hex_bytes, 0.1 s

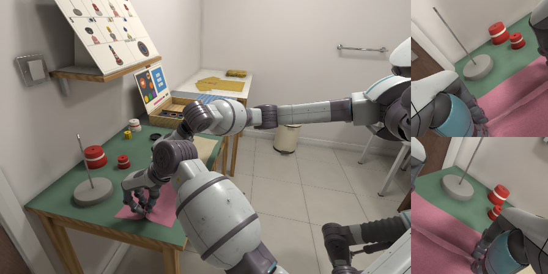R -132 520 671, 1 100 0, -98 1 22, 0, tips 22 49 153, 30 67 155, 6 61 154. L -172 520 480, -1 100 0, 98 1 -22, 0, tips 21 -44 154, 30 -61 154, 6 -62 154. Base. Camera 1359, 2 49 87, 100 -3 0

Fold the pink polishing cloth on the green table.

80C83C7727FD8047E3FFF8008008008008008008008008008057B67707E8802800FFF800800800800800800800800800800800800
